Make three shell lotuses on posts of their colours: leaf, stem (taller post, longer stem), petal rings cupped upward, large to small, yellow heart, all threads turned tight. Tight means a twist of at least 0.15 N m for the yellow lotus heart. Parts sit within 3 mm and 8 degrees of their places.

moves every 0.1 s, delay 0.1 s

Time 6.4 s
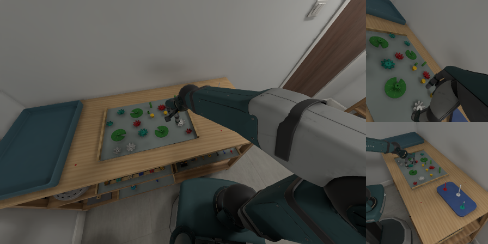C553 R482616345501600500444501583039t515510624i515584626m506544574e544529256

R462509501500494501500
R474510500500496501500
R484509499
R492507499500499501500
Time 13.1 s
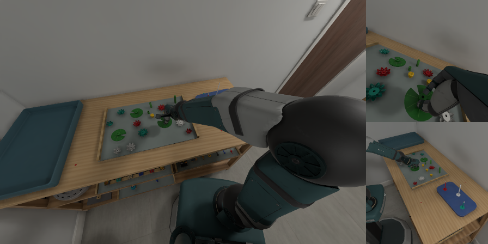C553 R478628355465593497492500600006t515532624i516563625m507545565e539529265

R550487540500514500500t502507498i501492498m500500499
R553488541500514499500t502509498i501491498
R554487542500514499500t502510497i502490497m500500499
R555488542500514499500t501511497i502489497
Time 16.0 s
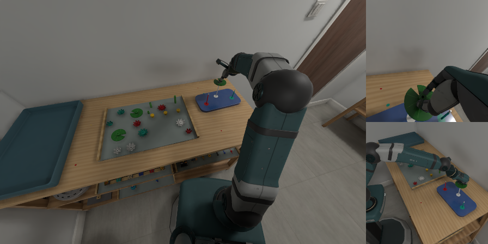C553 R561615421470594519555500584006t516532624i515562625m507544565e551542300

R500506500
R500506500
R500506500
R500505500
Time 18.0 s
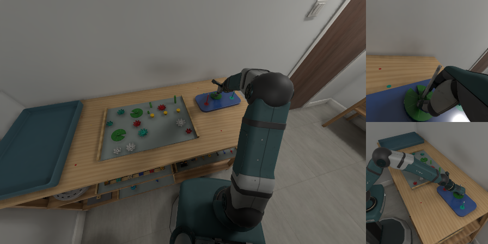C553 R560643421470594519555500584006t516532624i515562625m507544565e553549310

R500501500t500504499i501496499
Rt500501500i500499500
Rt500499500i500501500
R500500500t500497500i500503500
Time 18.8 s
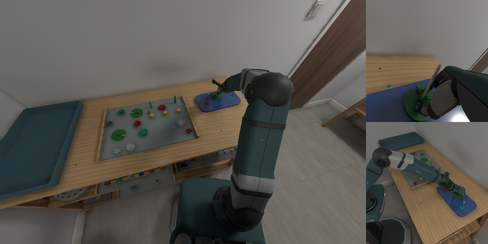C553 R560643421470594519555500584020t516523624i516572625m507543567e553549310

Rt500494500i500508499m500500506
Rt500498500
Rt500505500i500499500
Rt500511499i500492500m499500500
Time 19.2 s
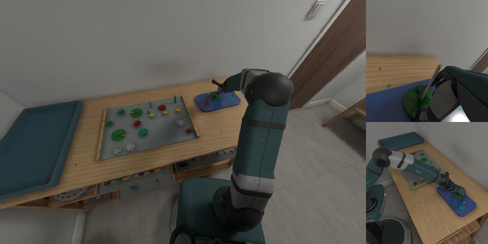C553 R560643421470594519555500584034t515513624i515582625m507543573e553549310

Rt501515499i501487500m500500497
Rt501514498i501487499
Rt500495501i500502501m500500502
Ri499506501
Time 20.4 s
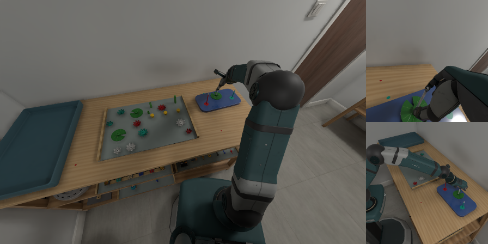C553 R560624421470593520555500584028t515517624i515576626m506543575e552545304

R484441496500497500500
R466454491500494500500
R451473487499491500500
R440494485499489500500
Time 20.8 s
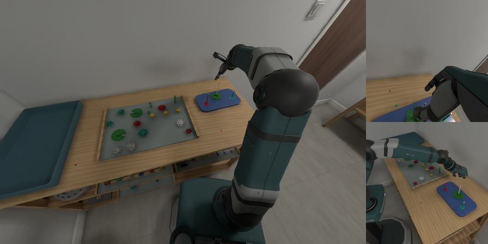C553 R548603417469594517548500588028t515517624i515576626m506543575e547538295

R437508484500488500500
R436516483500488500500
R435516483500487499500
R435517483499487499500
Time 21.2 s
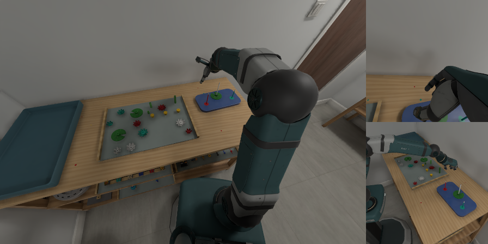C553 R526607411468594512535500594028t515517624i515576626m506543575e543537291

R435517483499487499500
R435518483499487500500
R435517483500487500500
R435518483500487499500
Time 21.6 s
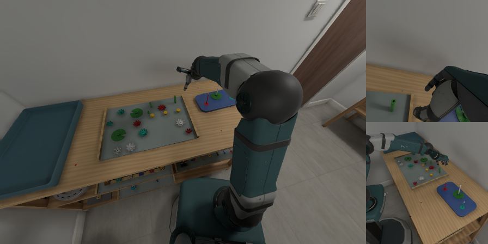C553 R501614404468594506517500599028t515517624i515576626m506543575e537537291

R435517483500487499500
R434517483500487499500
R434517483500487499500
R435517482500487499500
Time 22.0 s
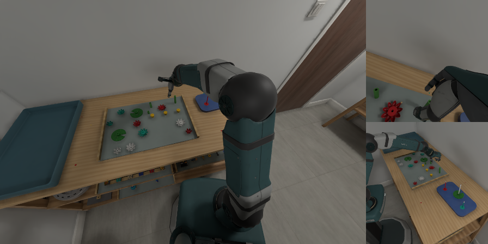C553 R475621397469595499498500600028t515517624i515576626m506543575e529539293

R435517482500488500500
R435517482500489500500
R437517482500489500500
R442517484500490500500
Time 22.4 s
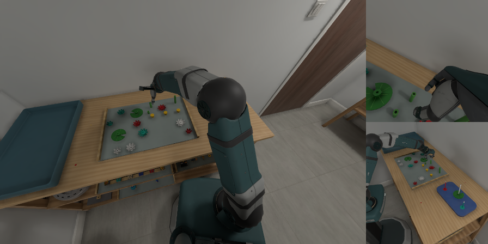C553 R446629390471595493479500598028t515517624i515576626m506543575e516546298

R449517485500491500500
R459516488500493500500
R468515491501495501500
R479513494501497501500
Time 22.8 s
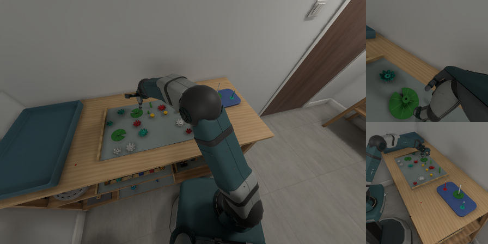C553 R429635385472596491469500595028t515517624i515576626m506543575e508552300

R487512496
R494508498
R497505498500500500500
hold
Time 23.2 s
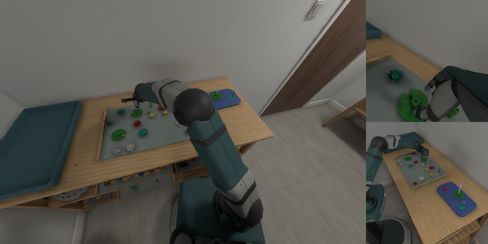C553 R425639384472595490468500595028t515517624i515576626m506543575e505554301

hold
R500500500
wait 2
R499506500500500500500t500505500i500494500
R497512499
R496514499500499500500t500505500i500494500
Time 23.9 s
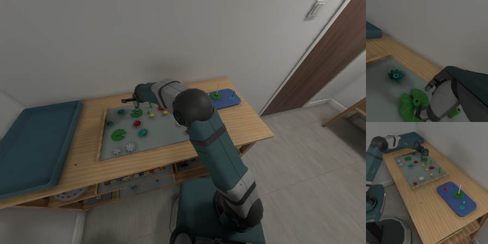C553 R425640384472595490467500595026t515518624i515575626m506543575e505555302

R497512499t500504500
R498509499i500496499m500500499
R499507499i500499500m500501500
hold
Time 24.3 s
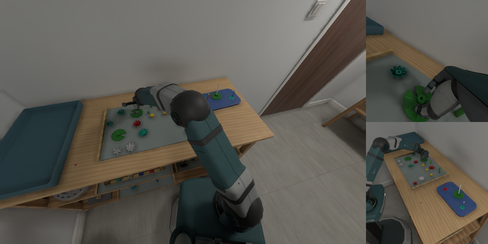C553 R423645383472596490466500594017t515524624i515568625m506543574e503557303

R500501500
hold
hold
Rt500505500i500494500
hold
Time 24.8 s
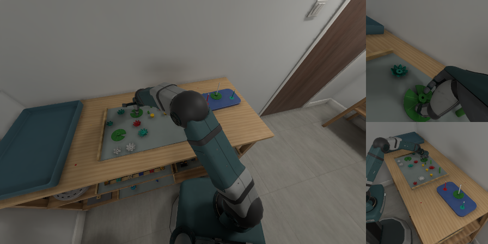C553 R423646383472595490466500594016t516525624i515568626m506544574e503557303

Ri500494500
Rt499505500i500493500
Ri500494500
Rt500504500i501493500m500499500
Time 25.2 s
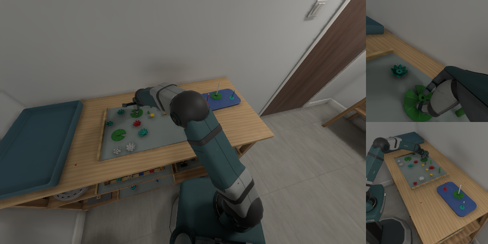C553 R423646383472595490466500594008t515530625i515561626m506544574e503557303

Rt500503499i501494498
R500501500t501508497i502490496m500500497
Rt501514495i502486494m500500497
Ri502487495m500500497
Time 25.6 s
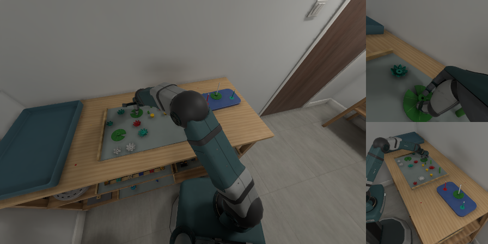C553 R423646383472595490466500594006t515530624i516559625m506544572e503557303

Rm500500497
Rm500500497
Rt501509498i501491497m500500497
Rt501506499i501494498m500500497
Rm500500497
Rm500500497
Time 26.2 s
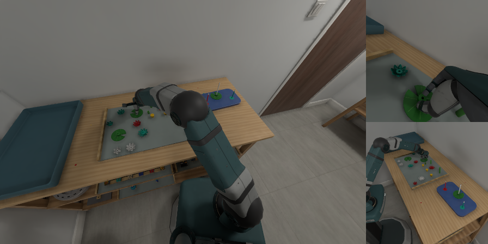C553 R423646383472595490466500594006t515530624i516559625m506544568e503557303

R500499500
R500497500
R500492500
R500487500
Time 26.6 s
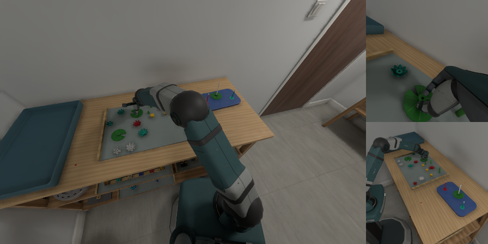C553 R423645383472595490466500594007t515530624i516559625m507544565e503557303

R500484500
R500484500
R500488500
hold
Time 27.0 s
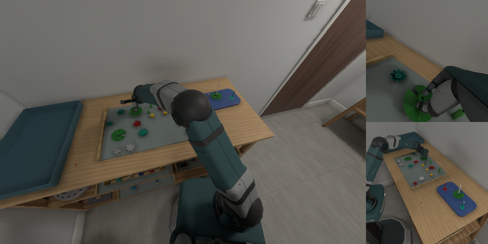C553 R423640383472595490466500594007t515530624i516559625m507544565e504555302

hold
hold
R505493501
R512487502500501500500
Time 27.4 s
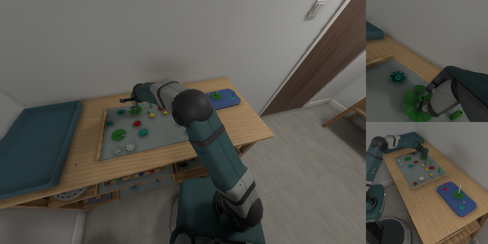C553 R424638383472596490467500594007t515530624i516559625m507544565e505554301

R522484503500503500500
R531486504500505500500
R542487507500506500500
R552487508500508500500
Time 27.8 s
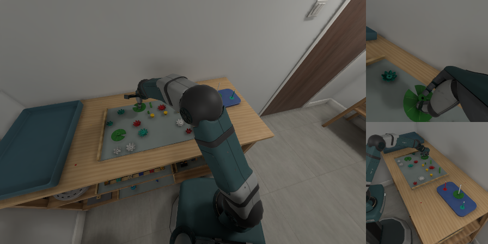C553 R436632385471595492472500596007t515530624i516559625m507544565e512548298

R559488509500509500500t502507498
R562489510499510499500t502509498i501493498
R564490511499510499500t501510498i501492498m500501499
R565490511500511499500t501511497i501490497m500501498
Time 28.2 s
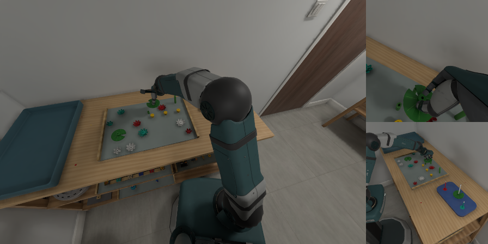C553 R460627389470595496486500599006t516531624i516559626m507544565e523541293

R566489511500511500500t501512496i502488496
R565489511500512499500t501513496i502487495
R565490511499512499500i502486495m500500499
R566490511499512499500
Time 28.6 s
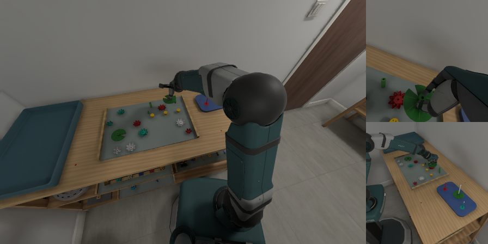C553 R486623393470595501502500600006t516531624i516559625m507545563e532537288

R567490510500512499500i502487496
R566489511500512500500
R566489511500513500500
R566490511500513500500
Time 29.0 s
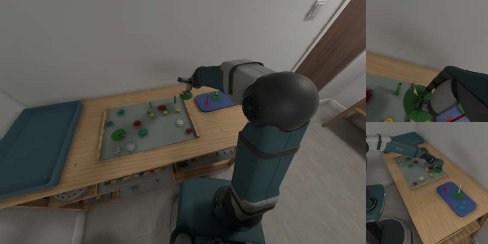C553 R508619396470595505518500598006t516531624i516559626m507545563e538535286

R562492510500511499500
R555494509500510499500
R546498507500509499500
R538501505500507500500
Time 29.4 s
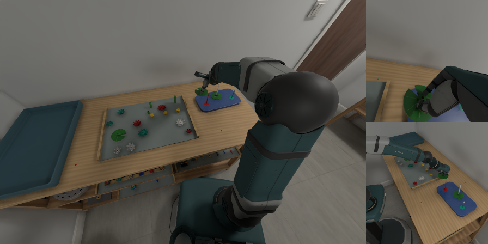C553 R531616400472595510533500594006t516531624i516559626m507545563e543534285

R527504504500505500500t501512497i502488496
R517506503t500508498i501492497
R510506502500501499500t500506499i501494498
R505504501m500500501
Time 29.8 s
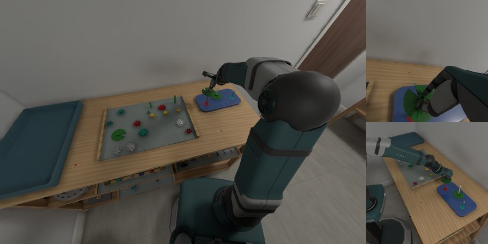C553 R540618402473595511539500592007t516531624i516559626m507545563e545534286

R502502500m500499502
Rt501507498
hold
hold
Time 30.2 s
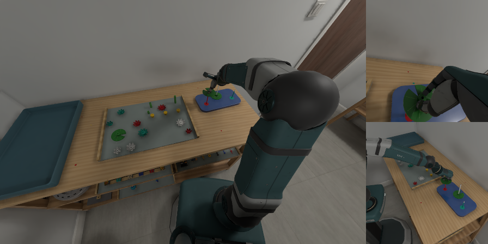C553 R541619402473596511538500592006t516530624i516560626m507544565e546535287

R500501500
R500501499
R500502499
R500504499
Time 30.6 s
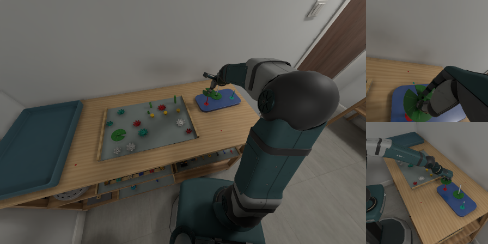C553 R541619401473596511538500592006t516530624i516560626m507544565e546535286

R500506500
R500506500
R500506500
R500506500
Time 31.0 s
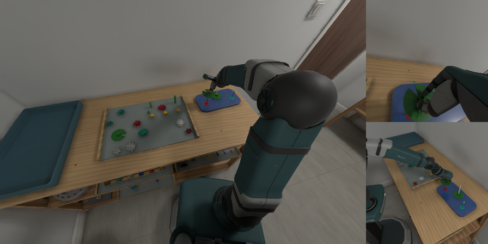C553 R541622401473596511538500592006t516530624i516560626m507544565e546535287

R500506500
R500505500
R500504500
R500502500
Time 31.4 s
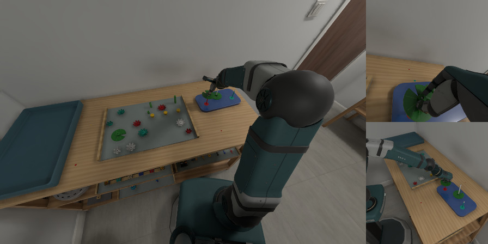C553 R541624401473596511538500592006t516530624i516560626m507544565e546535288

hold
hold
R500507500
R500514500
R500521500
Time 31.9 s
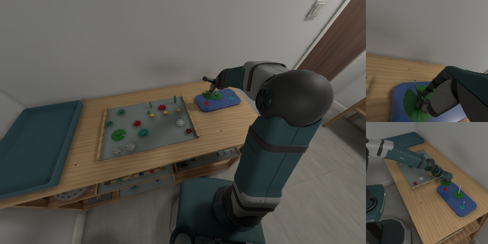C553 R541626401473596511538500592006t516530624i516560626m507544565e546536290

R500524500
R501525500
R501525500
R500523500
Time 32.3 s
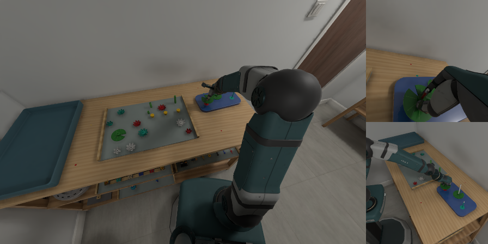C553 R541635401473596511538500592006t516530624i516560626m507544565e546538294

R500520500
R500514500
R501508500
hold
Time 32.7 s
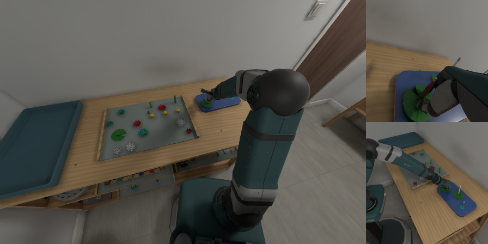C553 R541643401473596511538500592006t516530624i516560626m507544565e546540297

hold
Rt500507498i501493498
R500500500
Rt500506499i501494499
Rt500502500i500498500
